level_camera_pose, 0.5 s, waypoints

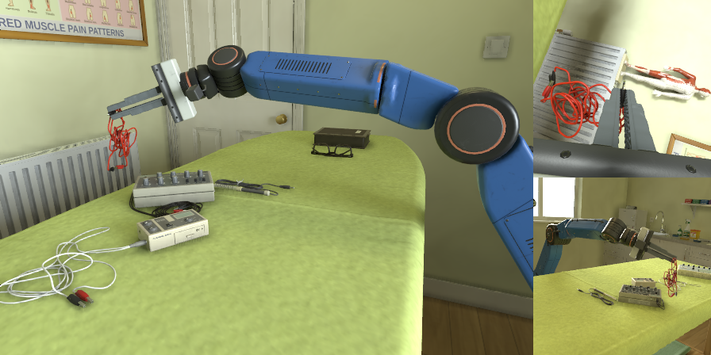R -339 99 813, -95 30 -5, -30 -95 -6, 7. Camera 306, 0 30 95, 100 1 0
R415525453405530495470405494007

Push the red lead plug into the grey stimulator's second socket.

R416548472412542478459409491000
